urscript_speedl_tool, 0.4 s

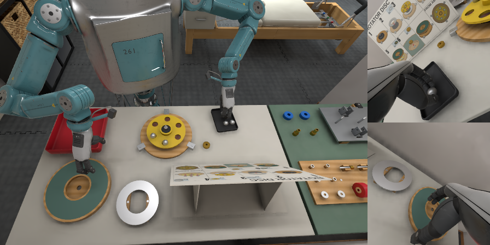R -276 602 263, 4 98 17, -21 18 -96, 86, tips 15 -4 124, 21 98 125, 4 98 125. L 212 710 539, 1 100 0, -16 0 99, 17, tips 15 -30 124, 24 -61 125, 6 -63 125. Base. Camera 736, 3 83 56, 100 -3 0

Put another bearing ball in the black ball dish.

speedl(in_tool([0.000, 0.000, 0.000, 0.00, 0.00, 0.00]), a=5) # right
rq_move(26) # right
set_thumb([0.000, 0.000, 0.000]) # right
set_index([0.000, 0.000, 0.000]) # right
set_middle([0.000, 0.000, 0.000]) # right
speedl(in_tool([0.000, 0.000, -0.003, 0.01, 0.01, 0.04]), a=5) # left
rq_move(203) # left
set_thumb([-0.001, 0.028, 0.006]) # left
set_index([0.002, -0.013, 0.003]) # left
set_middle([0.000, -0.018, 0.005]) # left
set_base([0.000, 0.000, 0.000])
